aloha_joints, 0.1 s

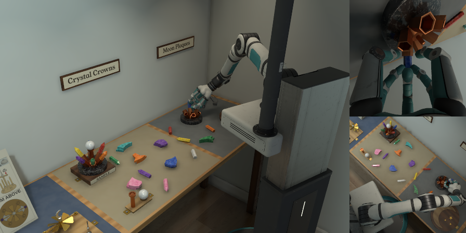R joints 18 73 67 65 56 -123, 752 -30 883, 33 68 -66, 38 54 75, 33, tips 0 -41 147, 38 -12 147, 9 9 145, 12 -17 103, -12 -6 145. Torso joints 798. Camera -797 1010 1776, 76 -45 -47, -51 -86 1
[0.318, 1.269, 1.166, 1.131, 0.972, -2.143, 0.21, 0.000, -0.041, 0.147, 0.038, -0.012, 0.147, 0.009, 0.009, 0.145, 0.012, -0.017, 0.103, -0.012, -0.006, 0.145, 0.798]

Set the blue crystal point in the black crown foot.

[0.318, 1.269, 1.166, 1.131, 0.973, -2.143, 0.24, 0.000, -0.041, 0.147, 0.039, -0.013, 0.147, 0.014, 0.015, 0.145, 0.012, -0.017, 0.104, -0.019, -0.008, 0.145, 0.798]
